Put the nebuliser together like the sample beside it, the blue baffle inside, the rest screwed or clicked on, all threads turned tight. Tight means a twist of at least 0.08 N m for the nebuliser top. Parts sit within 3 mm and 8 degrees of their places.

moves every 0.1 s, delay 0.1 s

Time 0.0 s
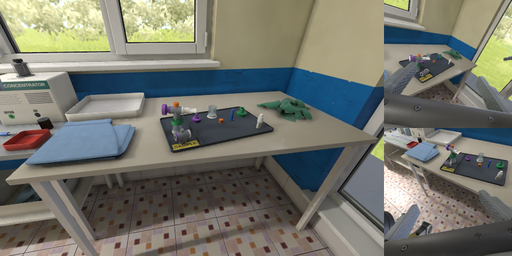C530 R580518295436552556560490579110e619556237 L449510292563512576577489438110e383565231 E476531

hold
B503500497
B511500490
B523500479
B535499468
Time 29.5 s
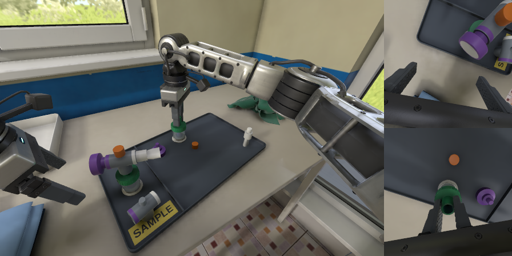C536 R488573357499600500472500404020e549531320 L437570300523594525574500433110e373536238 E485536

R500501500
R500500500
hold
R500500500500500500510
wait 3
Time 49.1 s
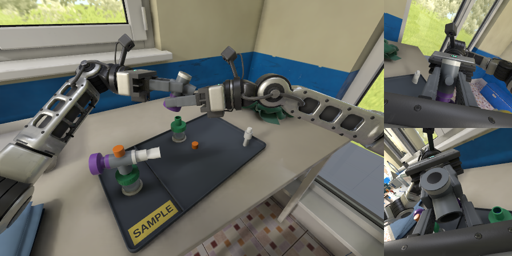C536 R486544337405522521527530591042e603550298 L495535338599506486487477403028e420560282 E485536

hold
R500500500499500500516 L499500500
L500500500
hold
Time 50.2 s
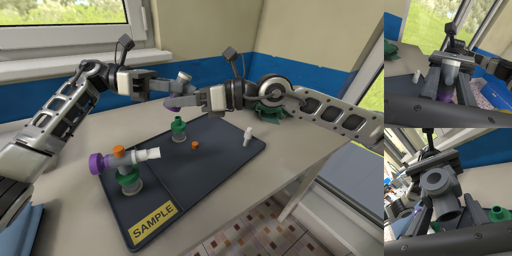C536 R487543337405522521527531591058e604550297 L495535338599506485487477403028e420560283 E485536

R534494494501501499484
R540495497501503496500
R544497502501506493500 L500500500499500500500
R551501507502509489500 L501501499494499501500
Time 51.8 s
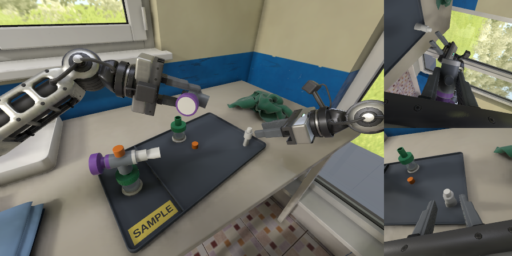C536 R549571345438556555566500575042e625524258 L503539331595530511529405513028e403548277 E485536

L507504494461477500500
L506503494463477499500
L506503494466478498500
L504502495475483498500
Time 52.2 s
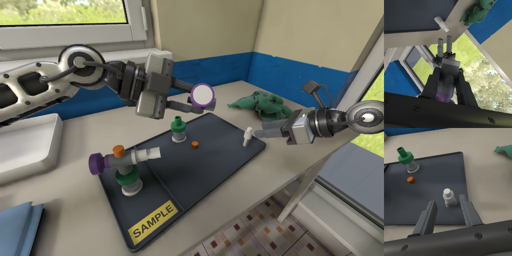C536 R549571345438556555566500575042e625524258 L506541328589540522515429569028e399534276 E485536

L503502497484489498500e500480498
Re501503499 L501501499492495499500
hold
L500500500499500500500
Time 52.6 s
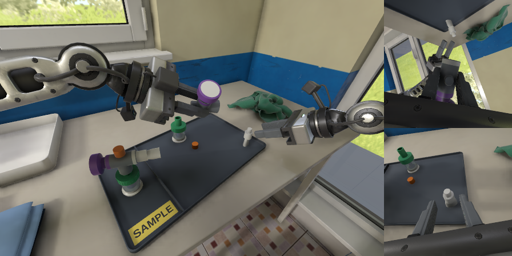C536 R549571345438556555566501575042e625525258 L507542327585544527499450586028e399526275 E485536

hold
R500501500
R498503501
R496507504
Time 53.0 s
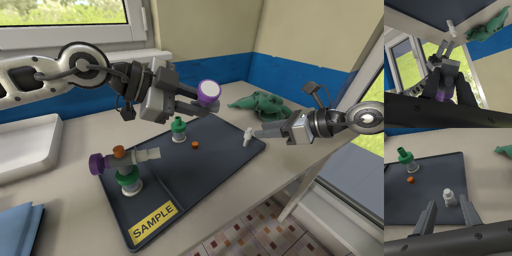C536 R549572345438556555566500575042e625525258 L507542327585545527499450587028e399526275 E485536

R492514507
R490520509
R490520509
R492516507
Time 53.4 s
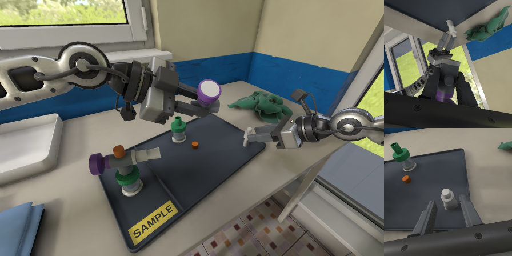C536 R546578348438556555566501575042e625529263 L507542327585545527499450587028e399526275 E485536

R495509504
R498504502
hold
hold
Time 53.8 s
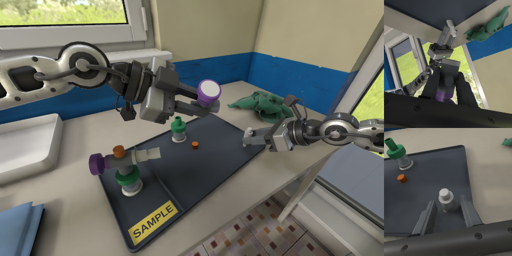C536 R544582349438556555566500575042e624533266 L507542327585545527499450587028e399526275 E485536

R500500500500500500460
R500500500500500500460
R500500500500500500470
hold
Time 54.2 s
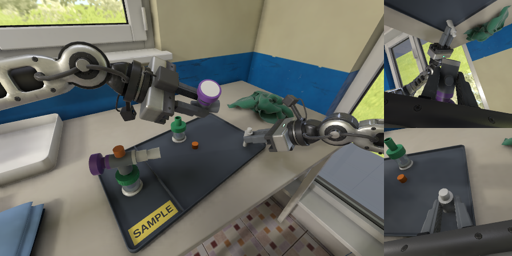C536 R544582349438556555566500575023e624533266 L507542327585545527499450587028e399526275 E485536

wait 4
R500495500
R498489499501499500500
R488481495505493499500
R475477490509486499500
R461474485516479500500
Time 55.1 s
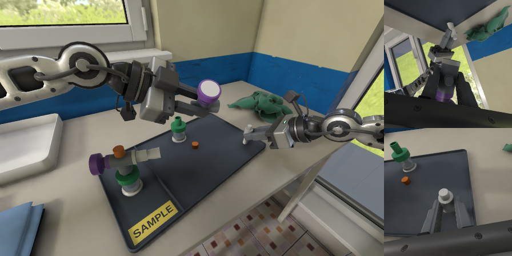C536 R542577349436555554563498577023e624532266 L507542327585545527499450587028e399526275 E485536

R451473481521474501500
R446472479524472502500
R448473479525474503500
R459479483521480503500
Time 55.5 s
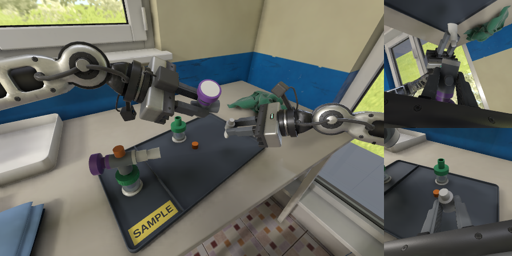C536 R523566341418540541533474591023e622537272 L507542327585545527499450587028e399526275 E485536

R472485488515486503500
R485492494508492502500
R494497498
R499500499501500500500
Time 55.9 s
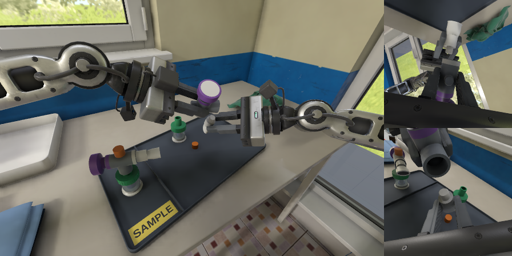C536 R509559335409528530514454588023e619543278 L507542327585545527499450587028e399526275 E485536

hold
hold
hold
R496498501
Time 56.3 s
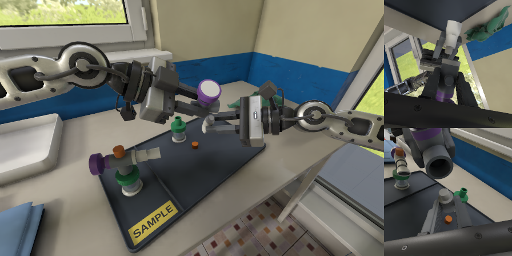C536 R509559335409528530514453587023e619543278 L507542327585545527499450587028e399526275 E485536

R490496501
R484495500500499499500
R482493499
R486494500
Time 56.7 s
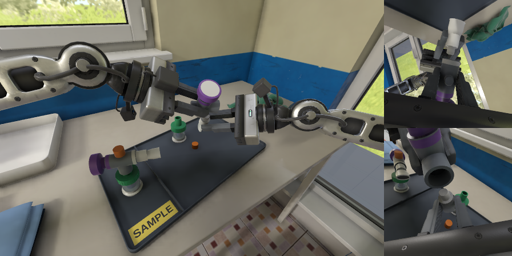C536 R505557335409529529513453587023e617545281 L507542327585545527499450587028e399526275 E485536

R493495499
R499494497
R501492495
R501492495
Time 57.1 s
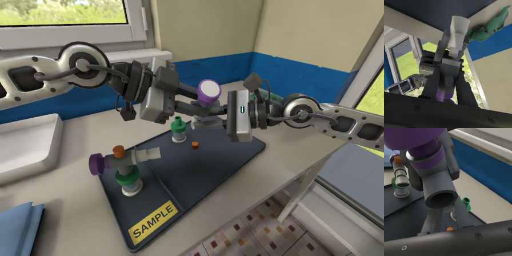C536 R501555335409529529513453587023e615546285 L507542327585545527499450587028e399526275 E485536

R501493496
hold
hold
R500497499
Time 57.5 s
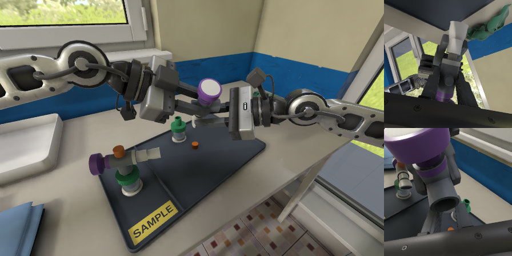C536 R502553333409530529513453587023e615545284 L507541327586544526499450587028e399526275 E485536

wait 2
R501495497 L498506503
R501492496 L498508504
R501488494 L497511506
R501486492 L496513507
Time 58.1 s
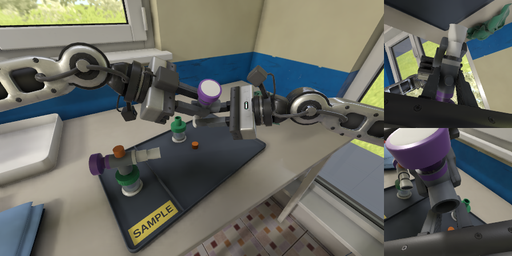C536 R503552333410531530513454588023e616544284 L507541327586543526499450587028e399527275 E485536

R500485492 L495514508
R499485492
hold
hold
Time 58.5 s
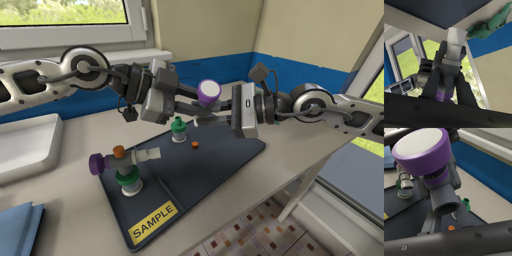C536 R503551332410532530513454588023e616543283 L507542327587542525499450587028e399528275 E485536

hold
R500493497501499502500 L497507504500498502500
R500498500500500500500 L499503501500499501500
R501500500 L500501500500500500500
L501500500
R501500501
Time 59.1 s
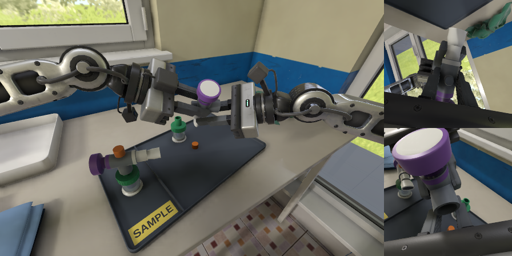C536 R503551332410532530513454588023e616543283 L507542327587542525499450587028e399529275 E485536

R500500501500500500515
hold
hold
hold
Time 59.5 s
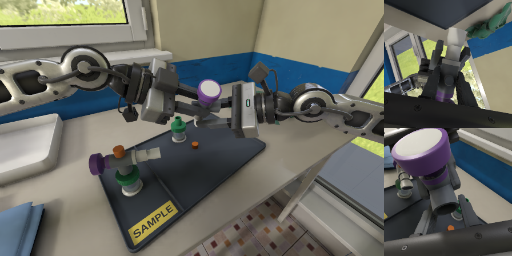C536 R503551333410532531513454588038e616543283 L507542327587542525499450587028e399528275 E485536

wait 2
R501500499
R506498498
R512495496
R522492492
R528492492499500500530
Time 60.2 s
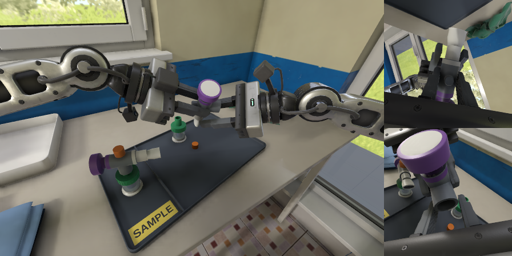C536 R506550332410532531513454588038e618542280 L507542327587542525499450587028e399528275 E485536

R522500500494501502500
R509510513489502504500 L500500500500500501500
R495524528483504507500 L497502503503501504500
R484534538478506508500e481526535 L494504507507502508500
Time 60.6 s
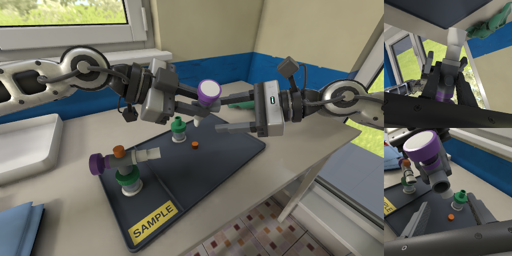C536 R514550332410532530516461591068e622537273 L507542327587542525499450587028e399528275 E485536

R473538542478506507500 L489508513513505515500
R465536540480505506500 L484511518518507523500
R466530530486503504500 L480512522521510527500
R473518519493502502500 L479512523521512529500
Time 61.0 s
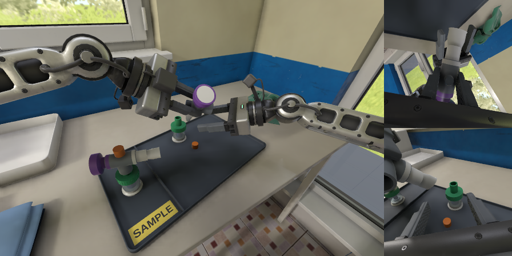C536 R504565349409531526526494596068e611550290 L503545332578555528517437576028e401524276 E485536

R485508509 L478512523519514530500
R495503503 L478512523517516531500
L478512523515517531500
L478512523513518532500
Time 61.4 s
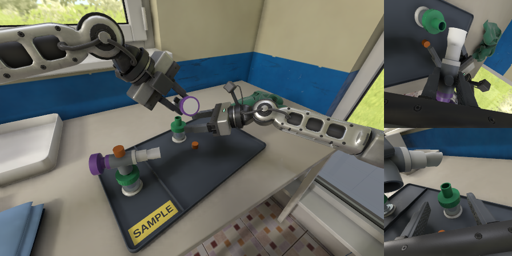C536 R496571354409531526527500596068e604554296 L493550342555577533560436549028e408517279 E485536

R500499500 L477511522511520532500
L477511522509521532500
L478510521506521530500
L480508519503519527500
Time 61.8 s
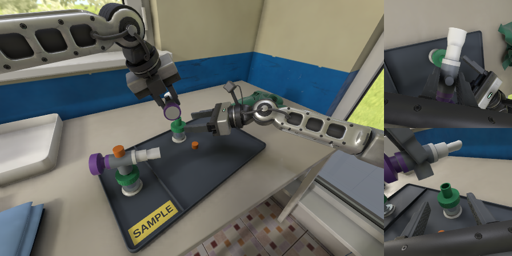C536 R496570354409531526527500596068e604554296 L483555352525590535593468517028e418512283 E485536

L485506514501514520500
L491504508501509512500
L496501504501504506500
L499500501500501502500
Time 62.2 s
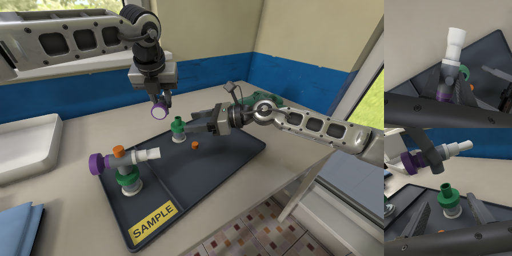C536 R496570354409531526527500596068e604554296 L477558358504594534600498495028e427511285 E485536

hold
hold
hold
R496503500
R492506501
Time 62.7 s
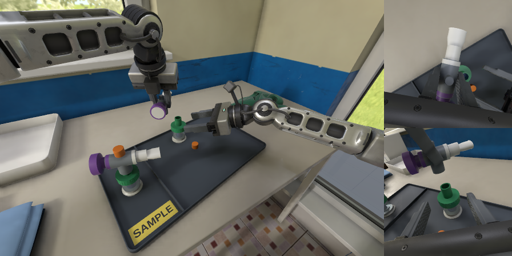C536 R496570354409531526527500596068e604554296 L477558358503594534600499494028e428511285 E485536

R485509504 L501501500
R480511506 L503501500
R480512505 L508501500
R485510504 L513502499
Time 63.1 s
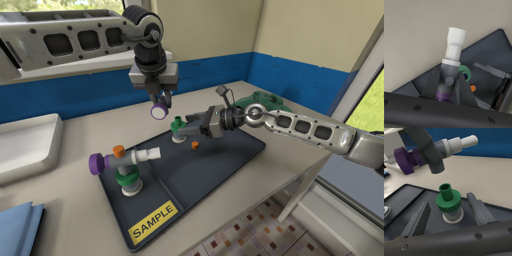C536 R490574356409531526527500596068e599556299 L477558358503594534600499494028e428511286 E485536

R492506503 L518503498
R496502501 L520503498501500499500
L518503499
R500500500 L513502499
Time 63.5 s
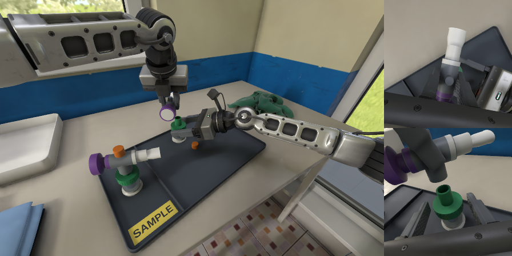C536 R486577357409531526527500596068e596558302 L484559358503594534600499494028e433511287 E485536

L507501500
hold
hold
R500500500500500500460
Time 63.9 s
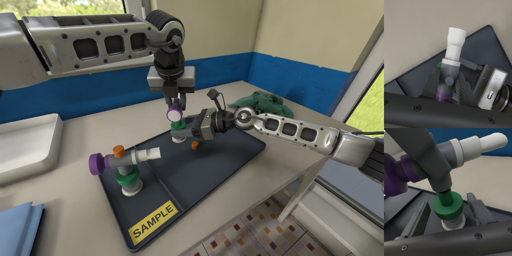C536 R486577357409531526527500596068e596558302 L488560358503594535600498494028e435512287 E485536

R500500500500500501460
R500500500500500501460 L501500500
R500500500500500500490
R500501500500500499490
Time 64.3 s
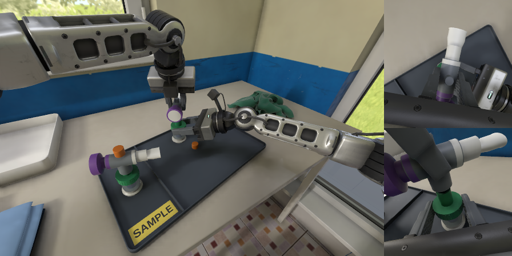C536 R486577357408530526527500596049e596558301 L488560358503594535600498494028e435512287 E485536

R500500500500500500490
R500500500
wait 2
L499501500
L499502499499500501500
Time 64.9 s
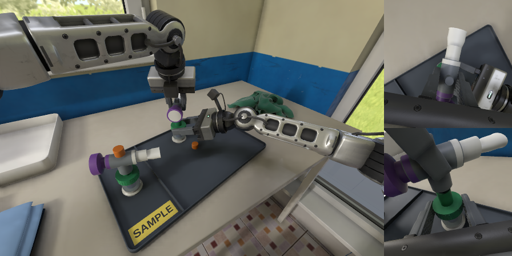C536 R486577357408531526527500596049e596558301 L488560358503594535600498494028e435512287 E485536

L499505500
L500506500
L500505500
L500503500500501500500
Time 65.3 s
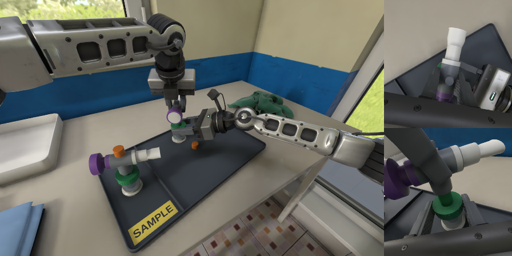C536 R486577357408531526527500596049e596558301 L488561357503594534600499494028e436512287 E485536

L501502500500506500500
L501501500500511500500
L500500500500513500500
L500501500500514500500
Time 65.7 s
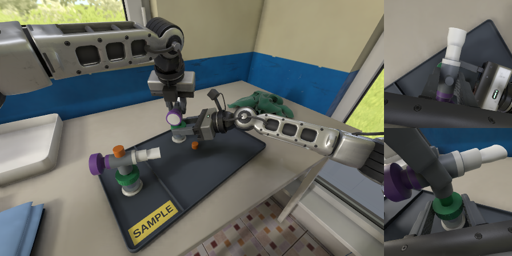C536 R486577357408531526527500596049e596558301 L488562357505594534599499486028e434513288 E485536

L500501500500514500500
L501501500500514500500
L501500500500514500500
L500500500500514500500
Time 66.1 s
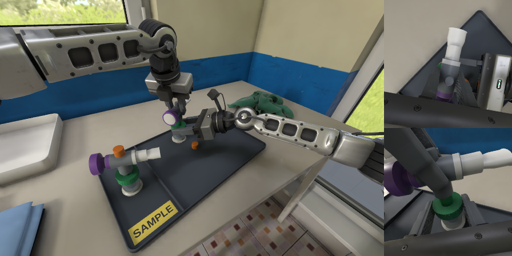C536 R486577357408531526527500596049e596558301 L488563357512594532594499465028e432515288 E485536

L500500500500514499500
L500501500500513499500
L500501500500508500500
hold
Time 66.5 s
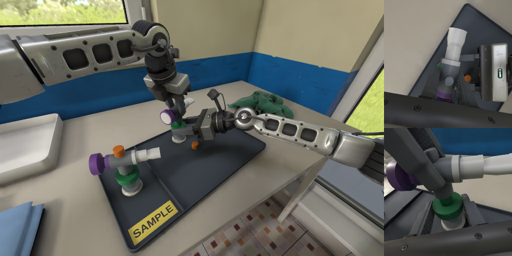C536 R486577357408531526527500596049e596558301 L488563357519594528585499447028e430517288 E485536

hold
L500503500
L500507500
L500512500
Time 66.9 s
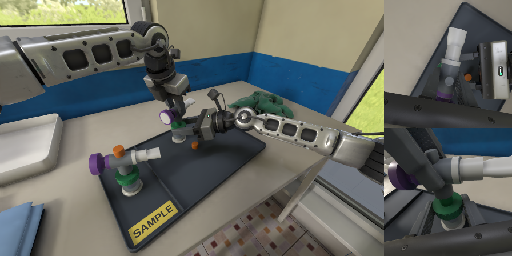C536 R486577357408531526527500596049e596558301 L488563357520594528583499445028e430518288 E485536

L500515500
L500515500
L500519500
L500520500
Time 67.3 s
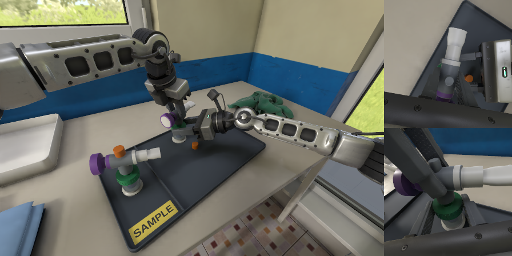C536 R486577357409531526527500596049e596558302 L488566358520594529584500445028e429519289 E485536

L500520500
hold
hold
L500512500499500501500
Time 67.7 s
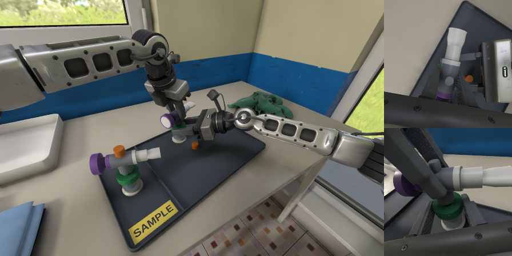C535 R486577357409531526528500596049e595558302 L488566358520593530584500445029e429519289 E485536

R500500500500500500515 L500506500499500500500
L500503500
L500501500
L500500500500500500500
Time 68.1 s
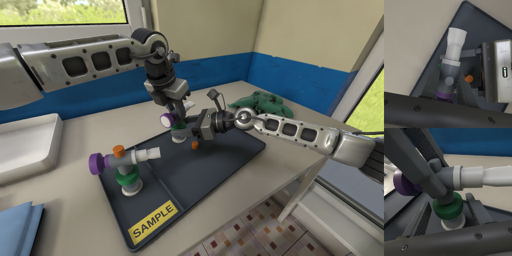C536 R486577357409531526528500596064e596558302 L488566357520593529584499445028e429519288 E485536

R501500500 L500500499500500500516
R506498498
R512496496
R522492494
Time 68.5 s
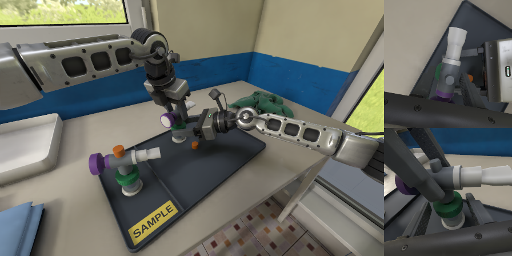C536 R488576356409531526528500596064e597558301 L488566357520593529584499445044e428519288 E485536

R529490492 L500499500
R526491492 L499494498
R518495493499501499474 L498487496500500500524
R510500493497505496500 L496476495
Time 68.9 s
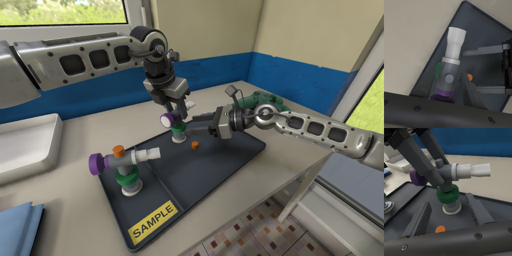C536 R498573353409531527528500596064e605555295 L488564356520593529584499445047e428519288 E485536

R506502492496509493500 L495468495
R504502490495511491500 L494470497
R504503489494512491500 L493478500
R504503490494512491500e502496499 L493482501
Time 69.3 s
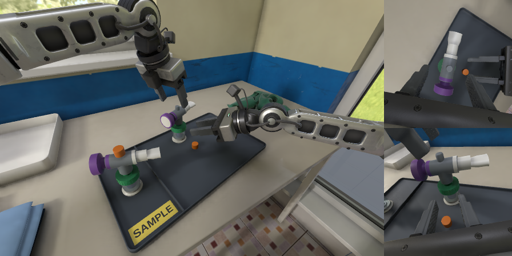C536 R501573349417542536540502591038e609547293 L486552355520593529584499445068e427513286 E485536

R505504490494513491500e499505500 L490483503
R506504487494517489500e496510503 L474486508
R507504487494519489500e491506508 L459492512
R506502491496515492500e492503508 L453496513
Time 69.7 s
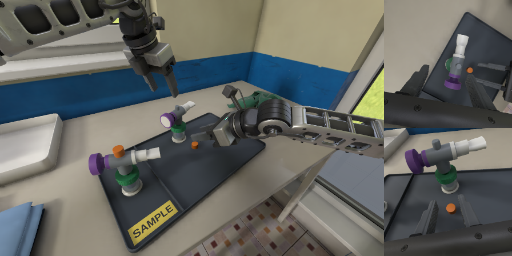C536 R503575344434557548560502580038e608548293 L477546357520593529584499445068e425510285 E485536

R504501495498509495500 L459500511
L474501507
L487500504
L496500502501500501500
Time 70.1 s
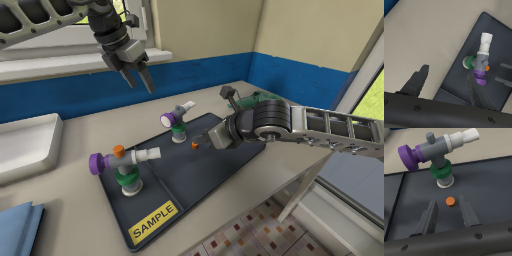C536 R505575342443563553569500573038e606549296 L463545361521593529583499445068e419512283 E485536

hold
hold
hold
R499503501
R497508503
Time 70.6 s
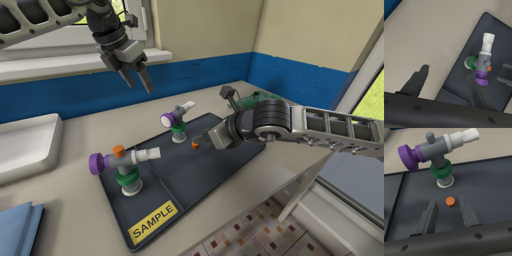C536 R505575342443563553569500573038e606549296 L462545361520593530584500445068e419512283 E485536

R493515506
R491520509
R491521509
R493518507
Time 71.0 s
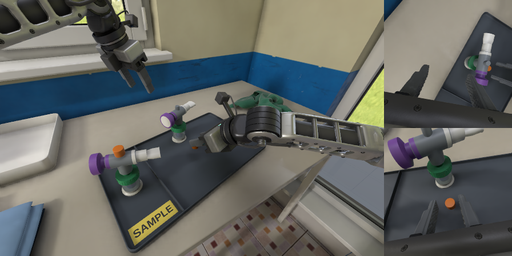C536 R502581344443563553568500573038e603552297 L462545361520593530584500445068e419512283 E485536

R495511504
R498504502
hold
R500500500
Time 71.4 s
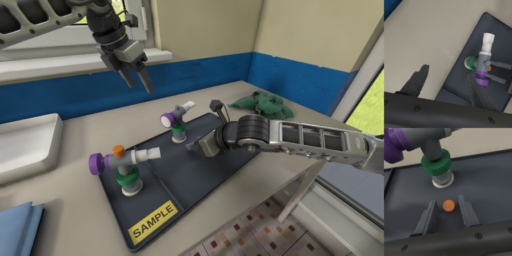C536 R500586346443563553569500573038e601555298 L462545361520593530584500445068e419512283 E485536

R500500500500500500462
hold
hold
hold
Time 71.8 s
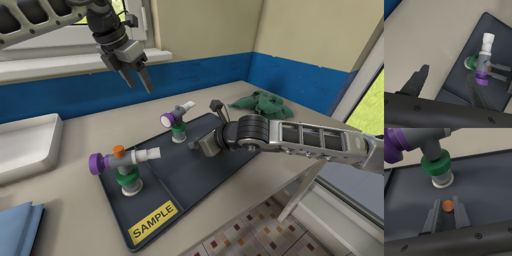C536 R500586346443563553569500573020e601555298 L462545361520593530584500445068e419512283 E485536

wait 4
R500495500
R500488500
R500477500
R500466500
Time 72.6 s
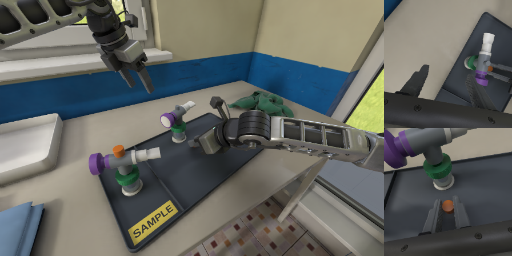C536 R500583346443563553569500573020e601554299 L462545361520593530584500445068e419512283 E485536

R500458500e498481507
R500453500e497478508
R498452502
R494456505500498500500
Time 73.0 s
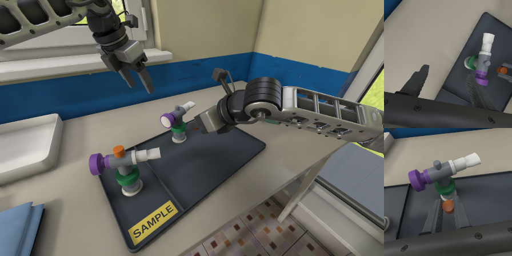C536 R500564347443563553569500573020e600547301 L462545361520593530584500445068e419512283 E485536

R486467512500494500500
R479479517501492501500
R482491515501493501500 L500500500
R490497509501496501500
